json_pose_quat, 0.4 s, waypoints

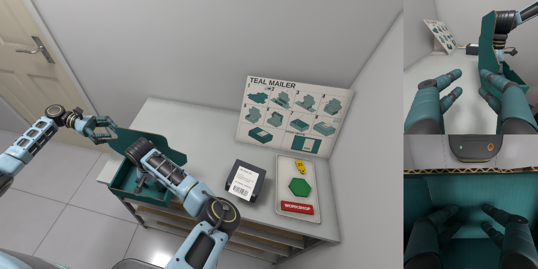R 437 -40 816, 0 0 -100, 0 100 0, 38, tips 19 -28 130, 19 27 130, -19 27 129, -19 -27 130. L 545 162 940, 1 -98 -21, -100 -1 0, 30, tips 18 23 131, 19 -23 131, -19 -23 131, -19 22 131. Base. Camera 148 -316 1548, 61 17 -78, 25 -97 -1
{"right": {"position": [0.437, -0.040, 0.816], "rotation": [0.002, 0.001, -1.000, 0.002], "gripper": 0.038, "thumb": [0.019, -0.028, 0.130], "index": [0.019, 0.027, 0.130], "middle": [-0.019, 0.027, 0.129], "ring": [-0.019, -0.027, 0.130]}, "left": {"position": [0.545, 0.162, 0.940], "rotation": [0.445, 0.552, -0.547, 0.446], "gripper": 0.030, "thumb": [0.018, 0.023, 0.131], "index": [0.019, -0.023, 0.131], "middle": [-0.019, -0.023, 0.131], "ring": [-0.019, 0.022, 0.131]}, "base": [0.000, 0.000, 0.000]}

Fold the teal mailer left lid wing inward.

{"right": {"position": [0.438, -0.042, 0.807], "rotation": [0.003, 0.001, -1.000, 0.002], "gripper": 0.048, "thumb": [0.018, -0.032, 0.132], "index": [0.019, 0.032, 0.131], "middle": [-0.019, 0.031, 0.130], "ring": [-0.019, -0.031, 0.131]}, "left": {"position": [0.510, 0.137, 0.940], "rotation": [0.443, 0.551, -0.550, 0.444], "gripper": 0.029, "thumb": [0.018, 0.023, 0.132], "index": [0.019, -0.022, 0.130], "ring": [-0.019, 0.023, 0.131]}, "base": [0.000, 0.001, 0.000]}
